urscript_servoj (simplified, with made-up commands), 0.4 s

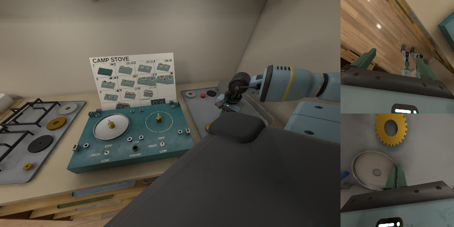R joints 93 106 -87 122 -93 74 -80, 282 -525 23, 0 1 -100, 99 11 0, 5. L joints 132 70 -82 123 -70 108 -124, 370 329 244, 0 0 -100, 0 -100 0, 110. Torso joints 441. Base. Head -41 46. Camera 156 -52 474, 53 -45 -72, -65 -76 0
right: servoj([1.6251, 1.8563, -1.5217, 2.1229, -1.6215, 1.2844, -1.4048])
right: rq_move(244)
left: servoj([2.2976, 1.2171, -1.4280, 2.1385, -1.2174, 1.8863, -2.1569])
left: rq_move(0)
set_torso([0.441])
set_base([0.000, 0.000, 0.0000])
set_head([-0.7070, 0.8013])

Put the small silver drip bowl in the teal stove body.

right: servoj([1.6303, 1.8628, -1.5041, 2.1286, -1.6104, 1.3039, -1.4066])
right: rq_move(255)
left: servoj([2.2975, 1.2180, -1.4279, 2.1389, -1.2173, 1.8863, -2.1573])
